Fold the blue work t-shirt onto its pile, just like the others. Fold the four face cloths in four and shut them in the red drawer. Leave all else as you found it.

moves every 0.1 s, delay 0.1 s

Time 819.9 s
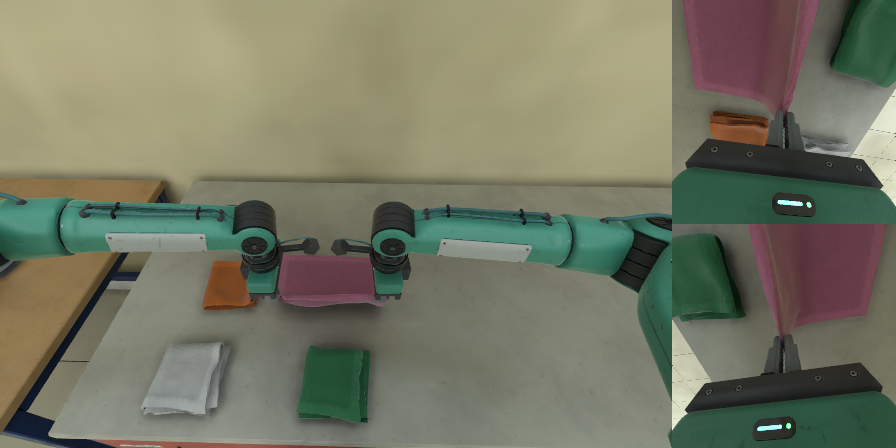C546 R525647333501600500501500600004e614585311 L466647333500600500499500400004e379572312 E500546

R501495515496501501500 L500495517496500500500
R500496515496501500500 L500496518496500500500
R500497515496501500500 L500497518496501500500
R501498515496501500500e493497505 L500498518496501500500
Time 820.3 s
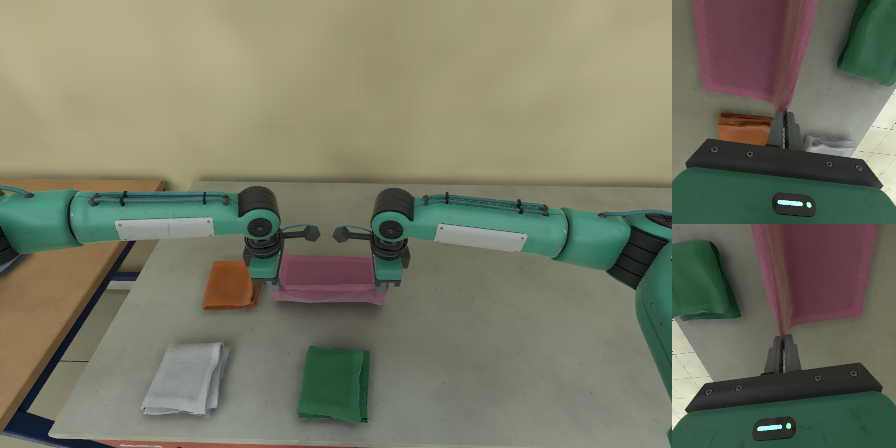C546 R525645339500600494502506600004e613585313 L466645341499600494498494400004e382572314 E500546

R501499515496501500500e493497505 L500499518496500500500
R501499515495501500500e492498505 L501499518495500501500
R500501516493501500500 L501501519493501501500
R501504517491501501500 L500504520491501500500
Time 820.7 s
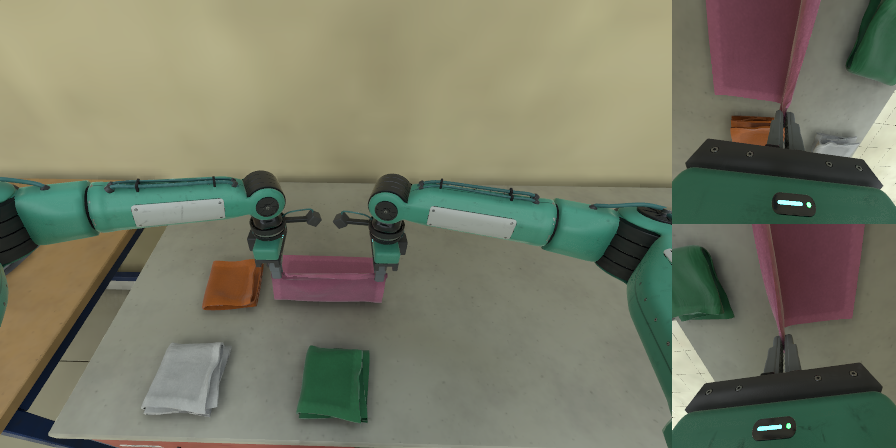C546 R525645346499599487503513599004e609584315 L467645349499599487497487401004e386572317 E500546

R500508518489501501500 L500508521489500500500
R501510518489501500500 L500510522489500501500
R501511517489500500500 L500512521489501501500
R501512516489500500500 L500512520489501500500
